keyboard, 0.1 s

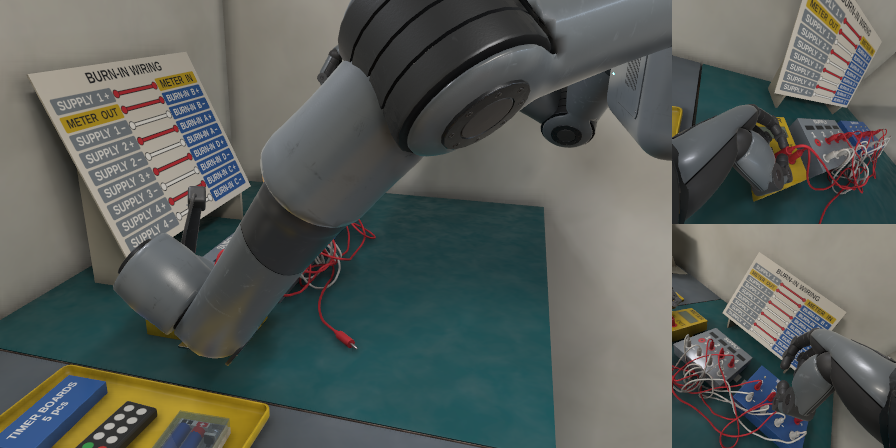R 17 163 1073, -13 98 -15, -99 -11 11, 7, tips 18 30 108, 25 63 109, 6 44 75, -13 40 67. L -156 339 703, 50 44 75, 87 -23 -44, 0, tips 16 -35 107, 25 -55 109, 6 -45 63, -14 -43 56. Base. Camera 424, 0 35 94, 100 0 0

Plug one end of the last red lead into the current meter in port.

L> f1 i2 l1
